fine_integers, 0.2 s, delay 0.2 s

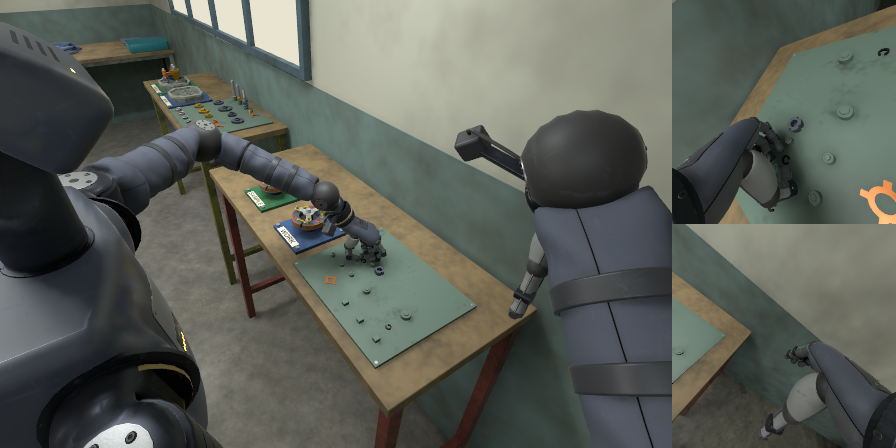R 505 -275 356, 0 0 -100, 100 0 0, 96, tips 15 -12 123, 21 106 124, 4 106 125, -13 107 122, -28 104 102. L 605 185 -3, 0 0 -100, -79 62 0, 12, tips 17 -28 106, 17 -66 108, 7 -44 74, -10 -40 66, -21 -39 59. Base. Camera 131 -389 672, 45 67 -60, 83 -56 0
50520,-27499,35613,-22173,-22238,54,9600,1494,-1202,12307,2111,10564,12424,395,10633,12533,-1255,10668,12163,-2814,10436,10223,60548,18536,-348,-13731,28241,31,1234,1725,-2769,10633,1745,-6623,10789,660,-4382,7369,-1022,-4047,6573,-2135,-3891,5946,0,0,0

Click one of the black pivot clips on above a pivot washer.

50542,-27510,35598,-22170,-22236,55,9600,1492,-1200,12307,2112,10562,12425,393,10631,12533,-1256,10665,12164,-2815,10434,10224,60564,18533,-564,-13734,28233,23,583,1725,-3269,10633,1752,-6184,10740,659,-4399,7358,-1031,-4057,6523,-2113,-3894,5863,0,0,1
